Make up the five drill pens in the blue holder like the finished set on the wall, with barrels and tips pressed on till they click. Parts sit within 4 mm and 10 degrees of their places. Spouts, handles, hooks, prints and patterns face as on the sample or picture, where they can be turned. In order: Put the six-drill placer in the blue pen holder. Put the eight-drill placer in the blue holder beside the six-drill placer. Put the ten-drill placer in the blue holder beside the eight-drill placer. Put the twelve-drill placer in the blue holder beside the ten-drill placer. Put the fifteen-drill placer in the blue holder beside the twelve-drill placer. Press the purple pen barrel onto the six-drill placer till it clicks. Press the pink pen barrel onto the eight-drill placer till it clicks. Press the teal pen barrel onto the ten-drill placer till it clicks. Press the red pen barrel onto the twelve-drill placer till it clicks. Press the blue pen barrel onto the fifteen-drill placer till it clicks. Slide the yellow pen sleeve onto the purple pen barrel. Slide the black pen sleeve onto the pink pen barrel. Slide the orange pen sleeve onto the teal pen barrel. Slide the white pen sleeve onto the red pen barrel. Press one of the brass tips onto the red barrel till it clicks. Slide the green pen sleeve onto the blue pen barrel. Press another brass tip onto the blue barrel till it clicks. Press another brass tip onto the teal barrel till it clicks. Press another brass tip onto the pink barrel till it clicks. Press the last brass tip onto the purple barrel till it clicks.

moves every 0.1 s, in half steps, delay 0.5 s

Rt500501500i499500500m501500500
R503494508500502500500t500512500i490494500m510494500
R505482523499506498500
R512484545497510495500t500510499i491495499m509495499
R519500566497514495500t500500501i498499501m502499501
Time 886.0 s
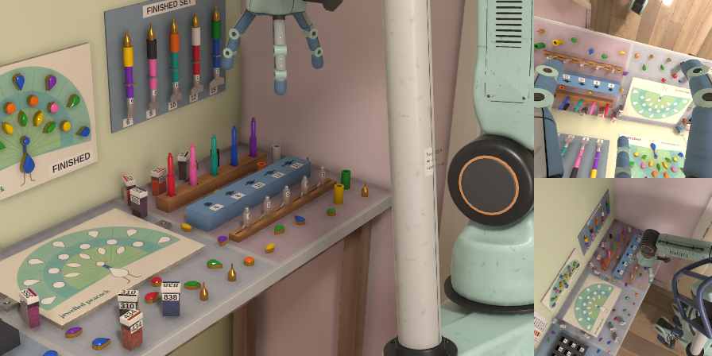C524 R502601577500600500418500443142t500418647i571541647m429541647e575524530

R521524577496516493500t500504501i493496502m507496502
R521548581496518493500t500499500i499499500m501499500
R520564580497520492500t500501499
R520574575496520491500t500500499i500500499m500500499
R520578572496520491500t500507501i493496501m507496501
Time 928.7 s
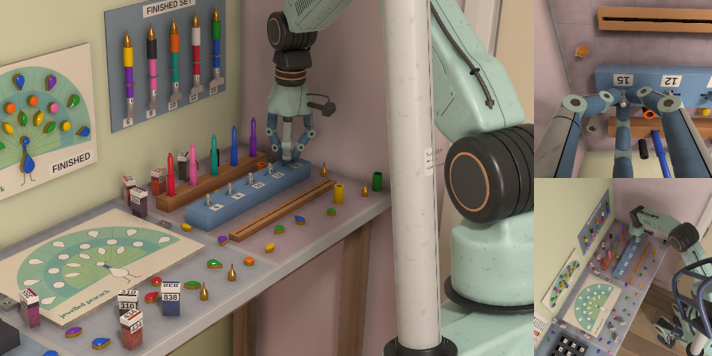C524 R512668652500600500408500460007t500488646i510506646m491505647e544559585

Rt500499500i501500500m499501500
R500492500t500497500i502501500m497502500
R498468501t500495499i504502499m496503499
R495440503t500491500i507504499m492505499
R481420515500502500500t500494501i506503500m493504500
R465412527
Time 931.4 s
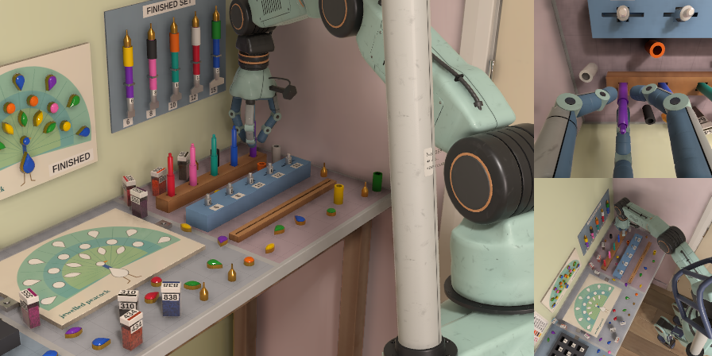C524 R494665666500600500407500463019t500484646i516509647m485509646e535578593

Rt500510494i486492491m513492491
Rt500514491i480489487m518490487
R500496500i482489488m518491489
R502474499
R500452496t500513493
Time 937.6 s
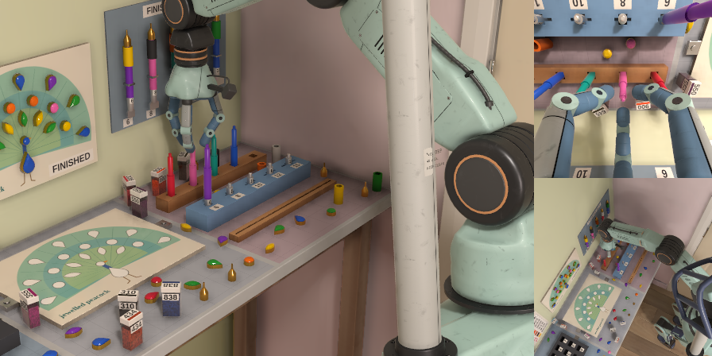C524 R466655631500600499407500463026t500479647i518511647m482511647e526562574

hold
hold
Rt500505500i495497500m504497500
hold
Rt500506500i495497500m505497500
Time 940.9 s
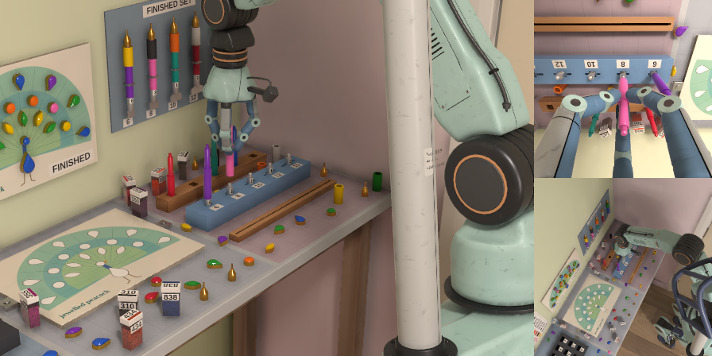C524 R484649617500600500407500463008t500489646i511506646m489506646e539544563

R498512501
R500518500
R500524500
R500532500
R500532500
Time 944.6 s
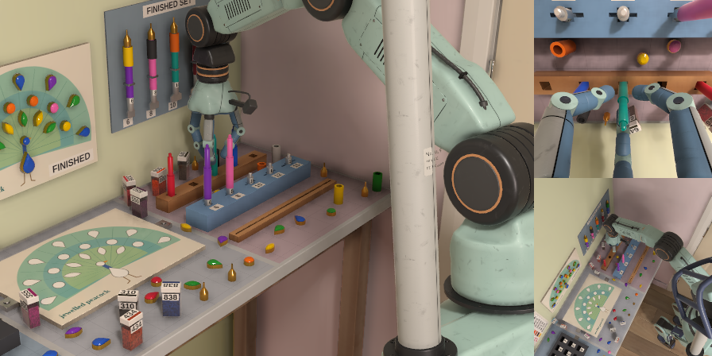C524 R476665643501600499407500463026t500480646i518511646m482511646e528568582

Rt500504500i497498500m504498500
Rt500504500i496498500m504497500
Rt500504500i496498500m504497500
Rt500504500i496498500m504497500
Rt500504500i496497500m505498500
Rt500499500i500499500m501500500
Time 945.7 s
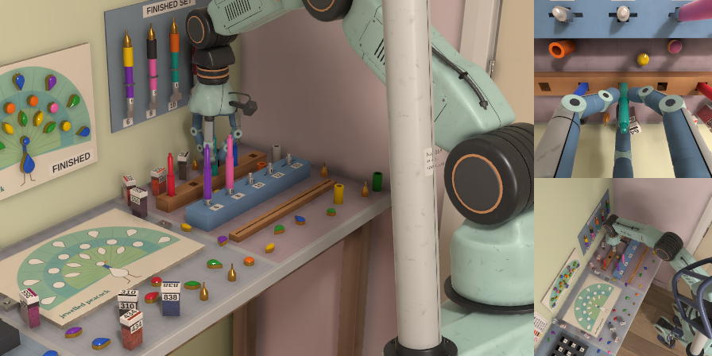C524 R476665643500600500407500463011t500487647i512507647m489507648e528568582

R502458499t500509496i488493493m512493493
R507434496
R514422489
R530426476
R547440463
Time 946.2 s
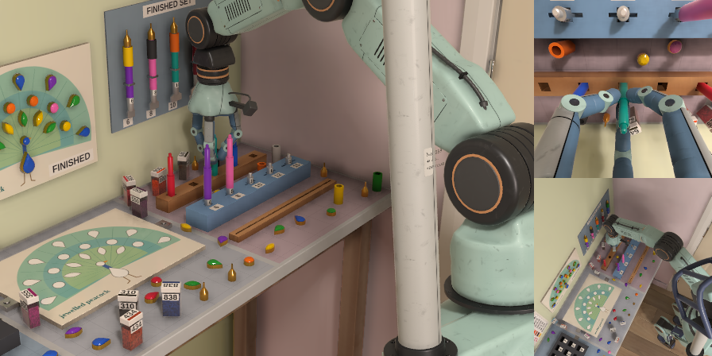C524 R476665643500600499407500463008t500488646i511506646m490506646e528568582

R556466454
R558492453t500511494i486493492m513492492
R549514461t500513493i484492490m515491490
R533528477t500511494i486493492m513492492
R519528488t500509495i488493493m512493493
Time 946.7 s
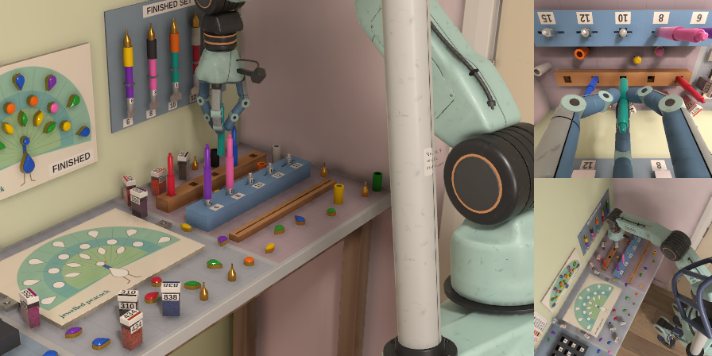C524 R480647639500600500407500463009t500488646i511506646m490506646e532558577

R507514496
hold
hold
R496510500499500498500
R494520502500500496500
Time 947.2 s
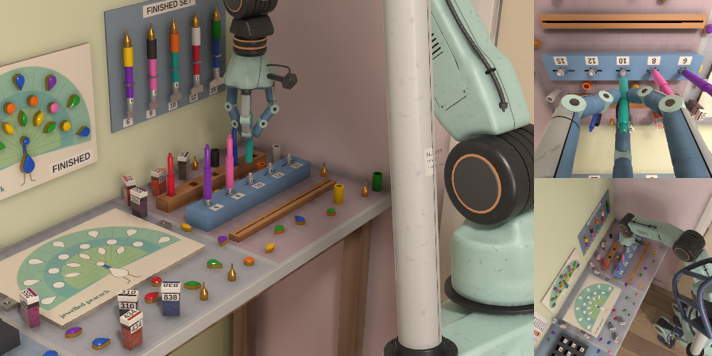C524 R493648629500600500407500463009t500488646i511507646m490506646e541546568

R497520502
R498514501
R500510500
R500510500
R500514500
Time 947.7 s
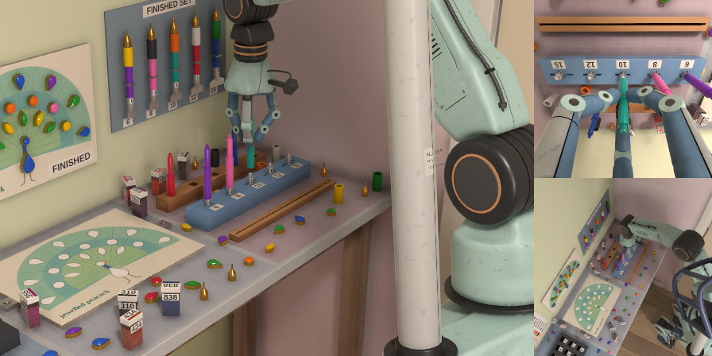C524 R493650629501600499407501463009t500488646i511506646m490506646e541546569

R500520500t500511495i486492492m513492492
R502526499t500512494i485491491m515491491
R502530499t500514493i483490489m517490489
R500526500t500513493m518490489
R500522500
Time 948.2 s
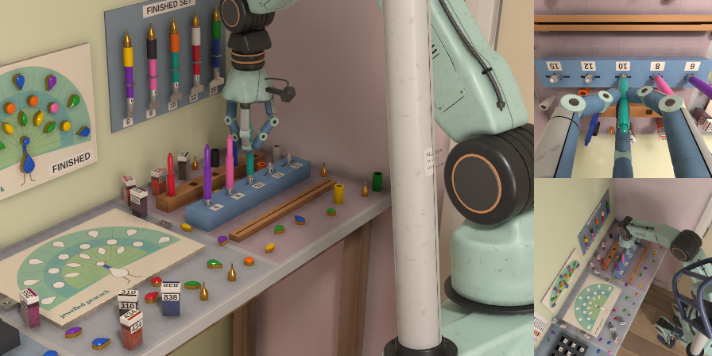C524 R493653629502600499407502463009t500488645i511506646m490506646e539548570

R500512500m517491489
R502502499
R502500499
hold
hold
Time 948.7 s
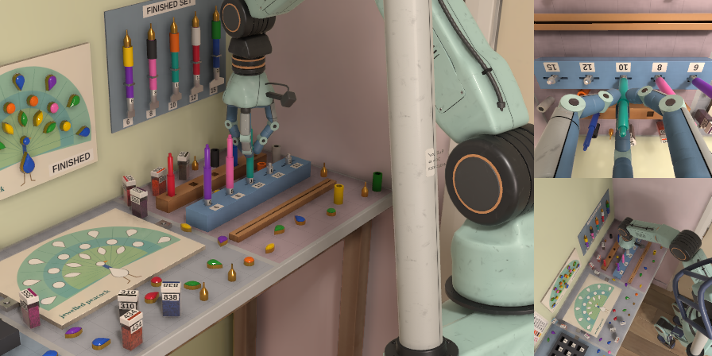C524 R493655629502600500407502463008t500488645i511506645m490505645e539549571

R500500500t500507497i491495495m509495495
Rt500500499i499500500m501500500
R500498500t500498500i502501500m498501500
R500492500t500496500i503502500m497502500
R500470500t500494500i505503500m494504500
R500446500t500494500i505503500m494504500
R497434499500502500500t500496501i503502501m495503501
R492434498
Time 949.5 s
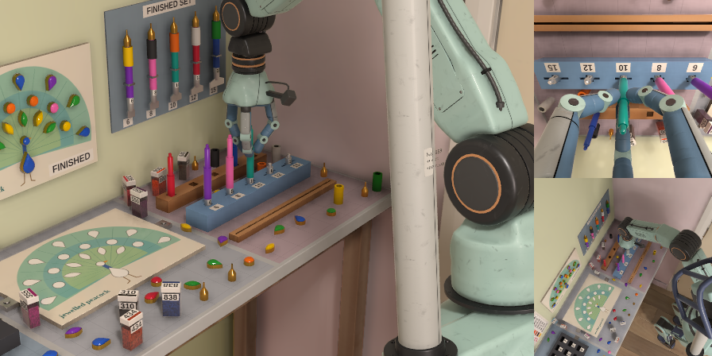C524 R493655629502600499407502463010t500487646i512506646m489506646e539549571

R474444493500506500500i501501501
R451456486500512500500
R425476479500514500500
R408496476501516502500
R404518473501516502500
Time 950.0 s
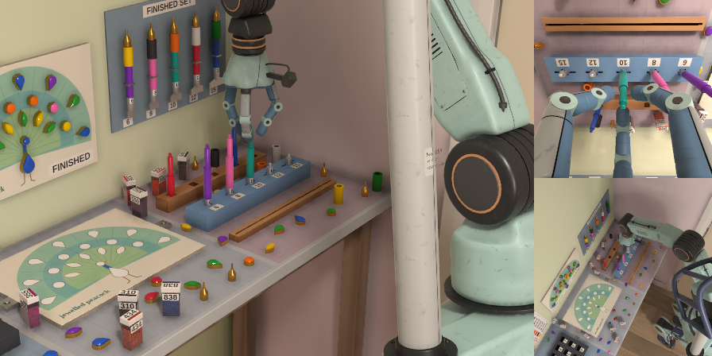C524 R493645629502600499407502463024t500480646i517510646m483510646e541545568

R407532474499516503500
R419548478499516503500
R435558484501516502500
R460568490501512502500
R482576495
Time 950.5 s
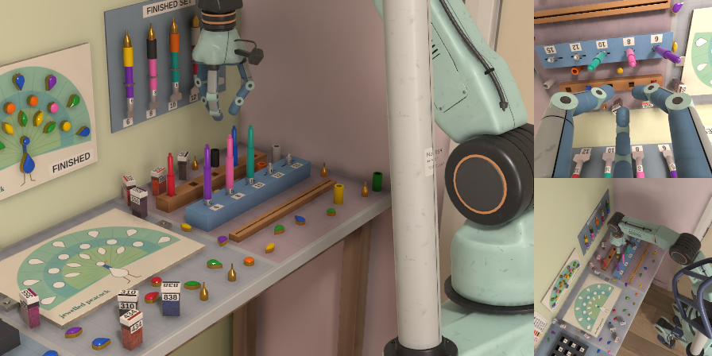C524 R477635625502600500404502473026t500479646i518510647m482510647e536548566

R497578499501502502500
R501572502
R501550502
R500524500
R502510499
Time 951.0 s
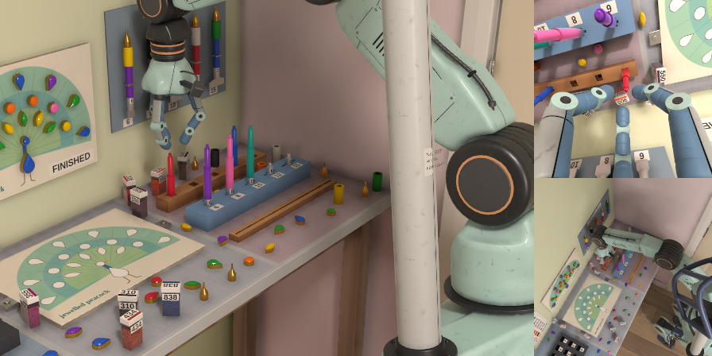C524 R457649619501600500401501487026t500479646i518510647m482510647e522560568

hold
R500500500
hold
Rt500505500i495497500m504498500
hold
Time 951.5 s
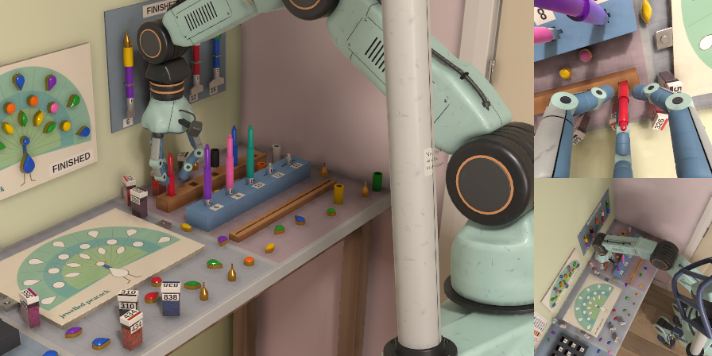C524 R457665619501600500401501488026t500479646i518510647m482510647e519565571

Rt500505500m505497500
Rt500505500i495497500m505497500
Rt500505500i495497500m505497500
Rt500505500i495497500m505497500
Rt500502499i496498498m504498498
Rt500508496i489494493m511494493
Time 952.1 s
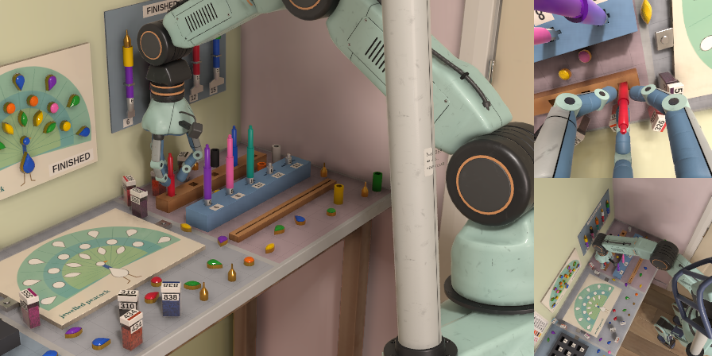C524 R457665619500600500401500488018t500483647i514508647m485509647e519565571

Rt500513492i482490488m518490488
Rt500515491i481489487m519489487
R499496498t500514492
R500472500
R504446502
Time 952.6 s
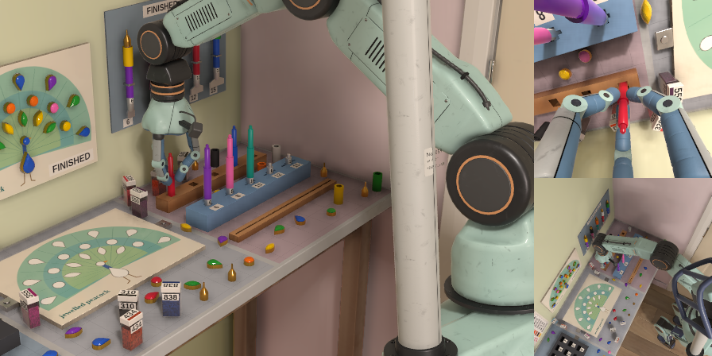C524 R457665619500600500401500488011t500487647i511507648m488507647e519565571

R519434511500496500500
R538436523500490500500
R562440537500488500500
R576448544500488500500
R585454550500486500500
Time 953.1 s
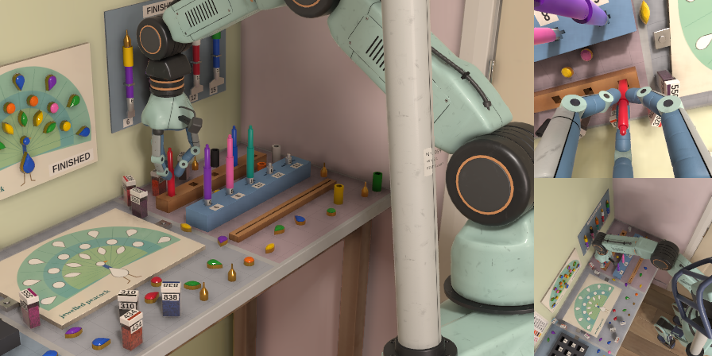C524 R457661619500600500401500488008t500488646i510506646m489506646e520564570

R588462553499486498500
R590474551499486498500
R591490546500486500500
R585512536502488499500
R573532522501490497500
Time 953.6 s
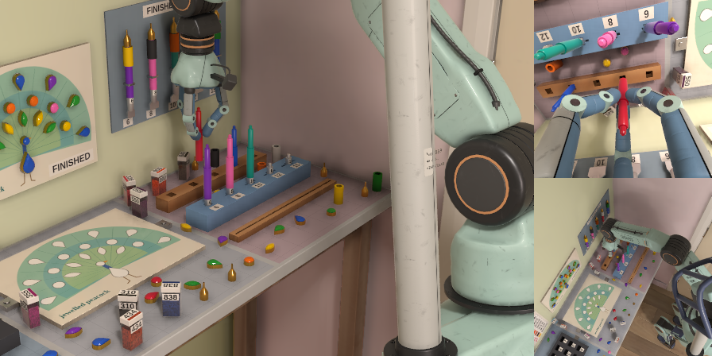C524 R472645628500600500402500479008t500488646i510506646m489506646e530554570

R553542509499492498500
R531540499500494500500
R513526499
hold
hold
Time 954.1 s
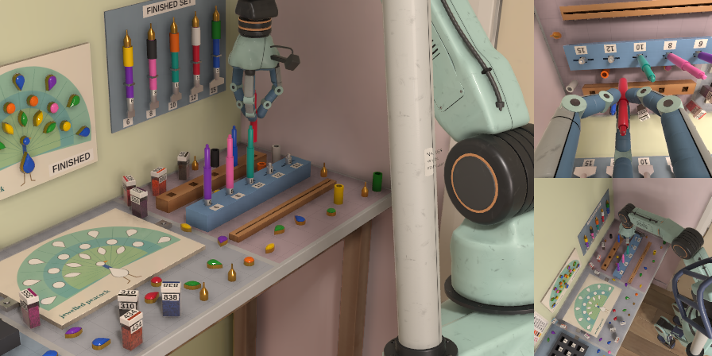C524 R496642640500600500406500466008t500488646i510506646m489506646e542548572

hold
hold
R500508500
R500518500
R500518500
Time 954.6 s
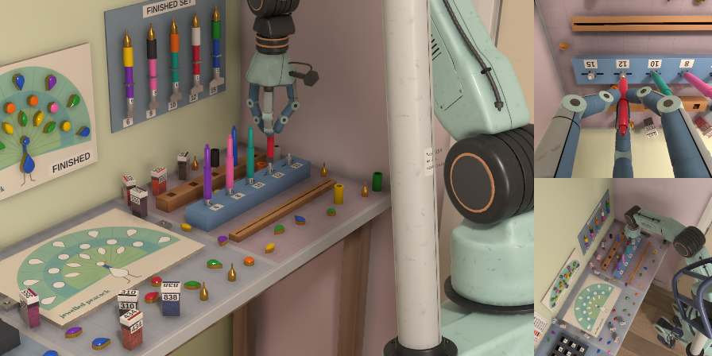C524 R502649640500600500407500463008t500488646i510506646m489506646e544548574

R500514500
R500510500
R500510500
R500514500
R500522500
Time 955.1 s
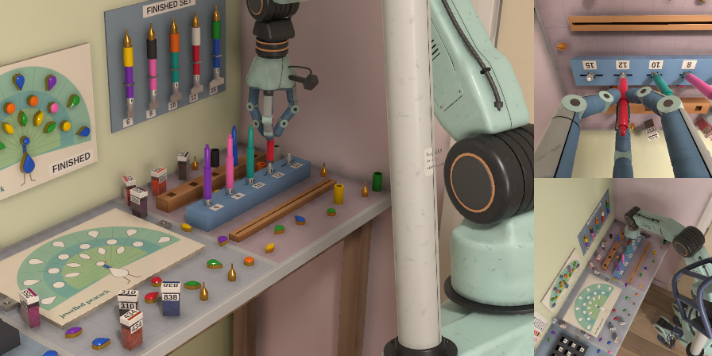C524 R502651640500600500407500463008t500488646i510506646m489506646e544549574

R500528500
R500530500i483489489m517489489
R500524500i482490489m518490489
R500522500
R500512500
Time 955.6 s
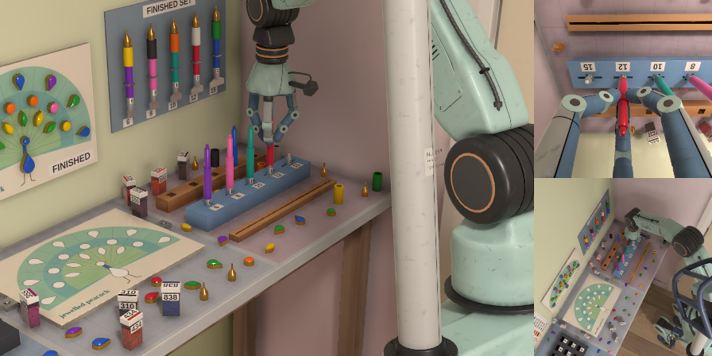C524 R502654640500600501407500463008t500488646i510506646m490506646e543550575

R500500500
R500500500
hold
hold
R500500500t500507497i490494495m509494495
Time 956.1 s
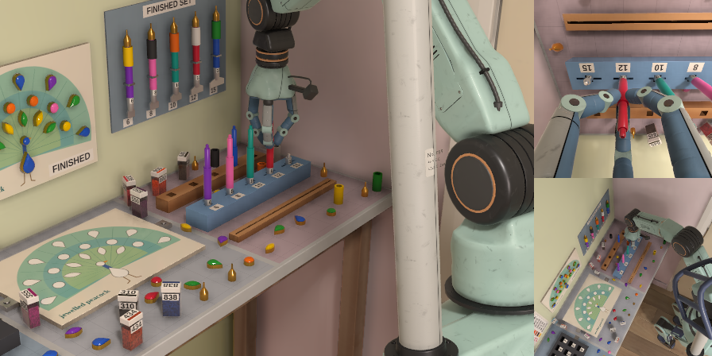C524 R502655640500600501407500463008t500488645i510506646m490506646e543550576

Rt500501500i499500500m501500500
R500498500t500498500i502501500m498501500
R500494500t500496500i503502500m497502500
R500470500t500493499i506504499m494503499
R500442500t500493500i506503500m494503500
R500432500t500496500m496502500
R495436503500502500500
R479448516500508500500
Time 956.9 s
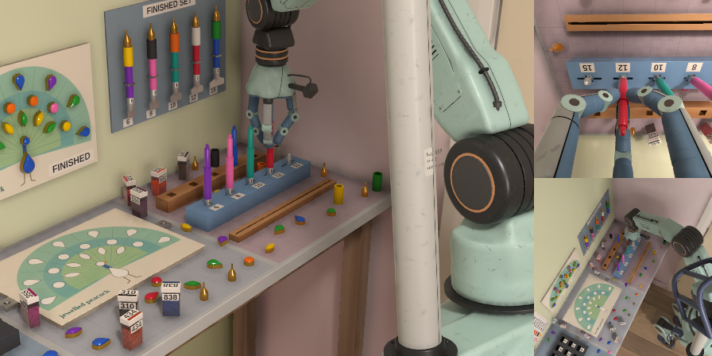C524 R502655640500600500407500463012t500487646i512507647m488507647e543550575

R463466528500514500500
R449494540500518500500
R440522548500522500500
R444548546500524500500
R453566537500522500500
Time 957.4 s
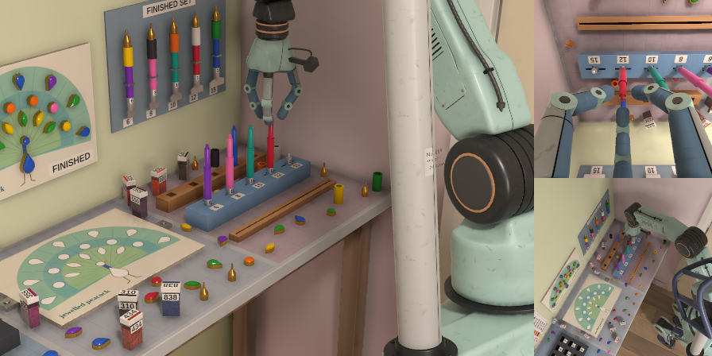C524 R502641641500600500407500464025t500479646i518510646m482510646e545546572

R472570523501514502500
R488570510501506502500
R497570502
R500570500
R500550500
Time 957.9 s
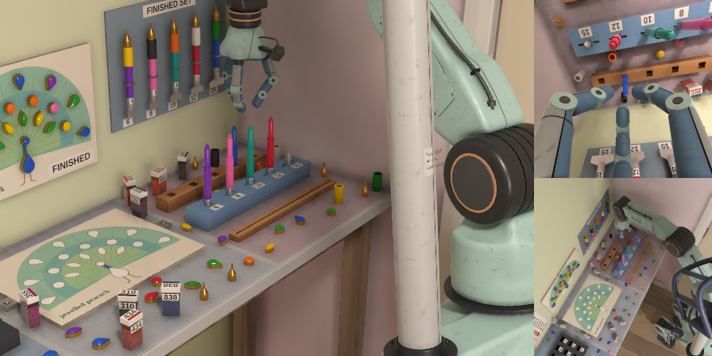C524 R489642651501600500402501481026t500479646i518510647m482510646e537560581

R500526500500502500500
R500508500
hold
hold
Rt500504500i496498500m503498500
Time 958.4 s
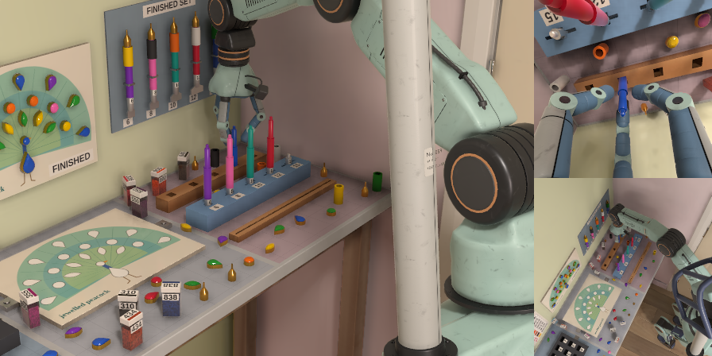C524 R485661654500600500401500488026t500479646i518510647m482510646e532570587

hold
R503500501i496498500m504498501
Rt500504500i496497500m504498500
R500500500i496497500m504498500
Rt500504501i495497500m505497500
Rt500504501i495498500
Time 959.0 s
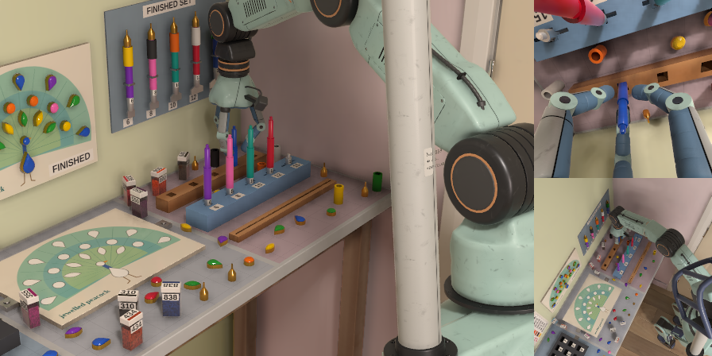C524 R485665654500600500401500489024t500480646i518510647m482510646e531572587

Rt500504500i499500499m500500499
Rt500505497i492496495m508496495
Rt500509494i485491491m515492491
R500496500t500513492i480488487m521488487
R500470500500498500500
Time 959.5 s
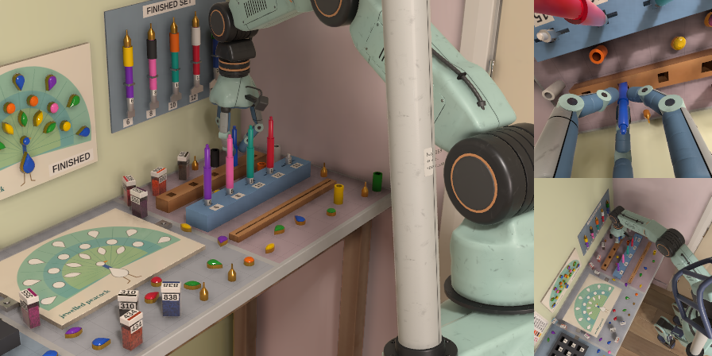C524 R485665654500600500401500489012t500486646i512506647m487507647e532572587

R504440500500496500500i481490488m519490488
R521422499500490500500
R539416498500484500500
R564430499500482500500
R582450498500480500500
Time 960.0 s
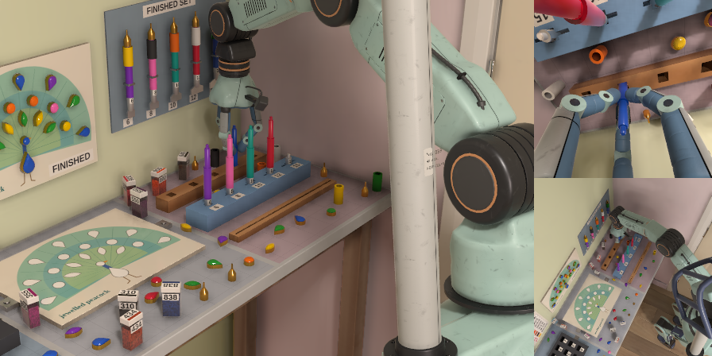C524 R485665654500600500401500489009t500488646i511505646m489506646e532572587

R585480495499480498500
R578510492499484498500
R555530493499488498500
R533536493499490498500
R516524495500494500500
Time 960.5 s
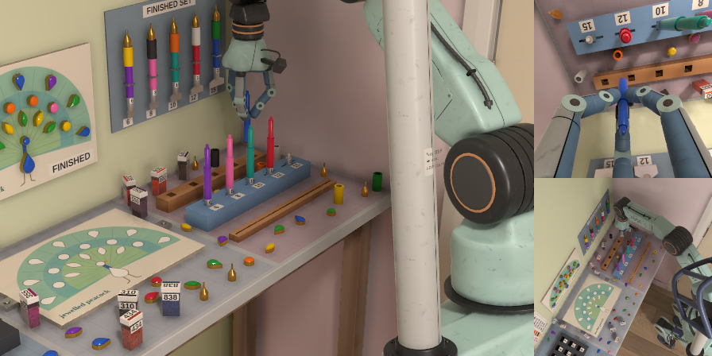C524 R494646654500600501403500478008t500488646i511505646m489506646e538560583

R505508497500498500500
hold
hold
R498510501
R498518501
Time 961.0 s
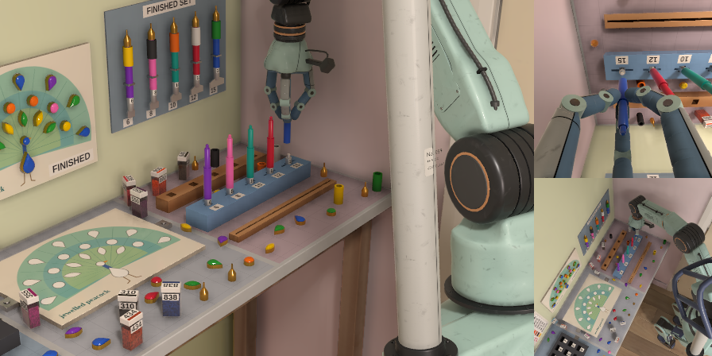C524 R511648652500600500407500464008t500488646i511505646m489506646e547552580

R498518501502500499500
R498512501
R500510500
R500512500
R500516500
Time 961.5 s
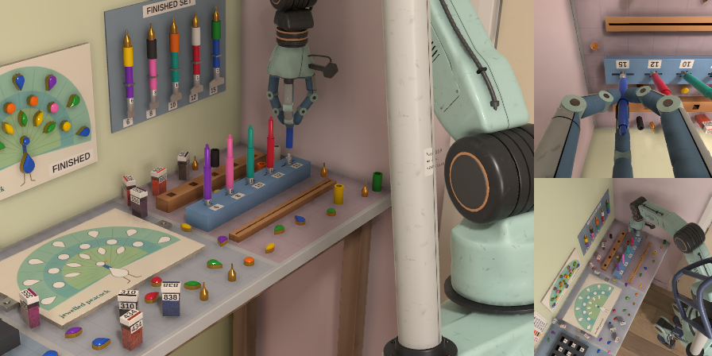C524 R512650652500600500407500463008t500488646i511505646m489506646e547552580

R500522500i481491488m519491488
R500528500
R500532500
R500530500
R502522499
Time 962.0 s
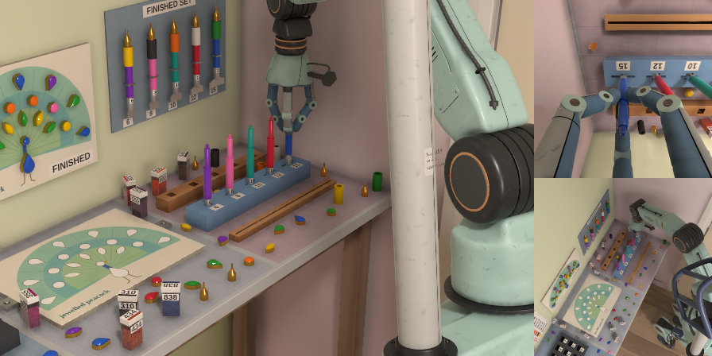C524 R512653652501600501407501463008t500488646i511505646m489506646e546553581

R502512499
R500502500
R500500500
hold
hold
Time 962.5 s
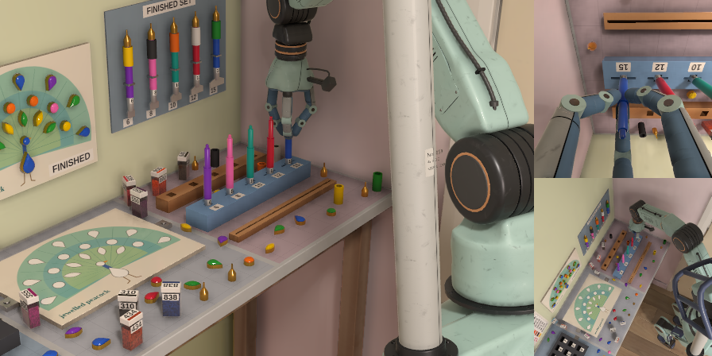C524 R512655652500600501407501463008t500489645i510505645m489506645e546554582

R500500500t500507497i490495495m510495495
Rt500501500i499500500m501500500
R500498500t500498500i502501500m498501500
R500494500t500496500i503502500m497502500
R500472500t500492500i507504500m494504500
R500448500t500492500i507505500m493504500
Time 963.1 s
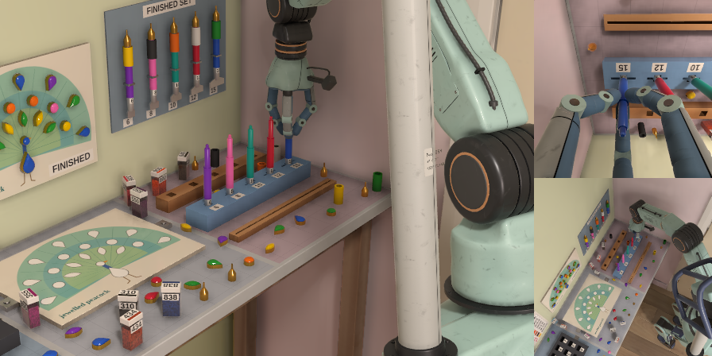C524 R512655652501600501407501463008t500488645i511505646m489506646e546554581

R501436497i505504500m495503500
R504432495
R517446482
R529464467
R541484450498500501500
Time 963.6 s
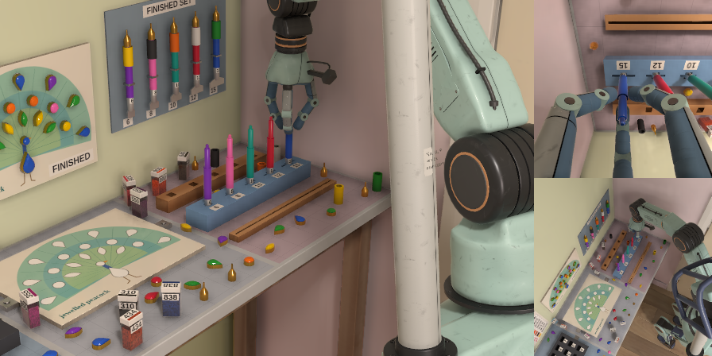C524 R512651652501600501407501463020t500482646i516508646m484509646e546553581

R553506438
R556532435
R553552438
R546566446
R539576454
